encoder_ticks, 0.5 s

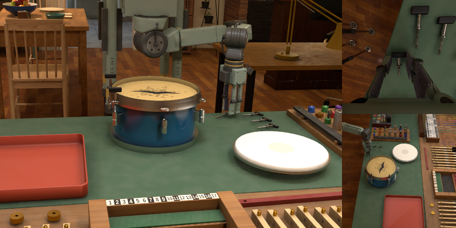R joints -101 95 80 125 -100 -95 43, 531 236 32, 0 0 -100, 93 36 0, 35. Torso joints 606. Base. Camera 2029 -320 554, -92 21 -33, 21 98 4
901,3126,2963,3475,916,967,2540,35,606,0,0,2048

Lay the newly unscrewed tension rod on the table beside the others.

897,3113,2980,3478,935,974,2544,45,606,0,0,2048
